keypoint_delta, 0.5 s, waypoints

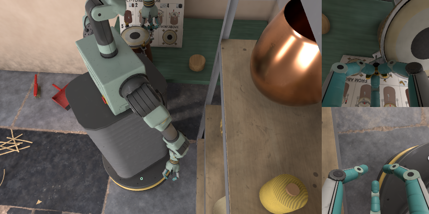R -1 1506 392, -15 91 -39, -74 15 65, 36, tips 0 -26 146, 22 13 147, -22 13 147. L -92 849 1072, 0 100 0, -86 0 -52, 10, tips 0 14 131, 10 -5 131, -12 -7 132. Base. Camera 1839, -4 85 53, 100 4 0

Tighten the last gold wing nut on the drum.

R500500500504499497497501503t500500501i501500500m500500500 L499500501497500496502500506t500503500i502499500m497498500 B500500500
